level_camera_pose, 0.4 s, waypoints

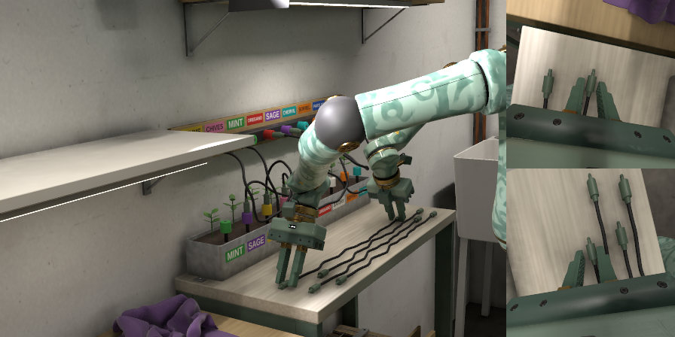R 368 486 1704, 27 89 38, 80 1 -60, 20. L 48 487 1263, -27 89 -36, -80 0 60, 21. Base. Camera 1362, -1 20 98, 100 4 0
R592622676527589538580501440020 L512622566473589464420500560021 B500500500

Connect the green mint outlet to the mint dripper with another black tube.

R592622676527589538580501440000 L512622566473589464420500560000
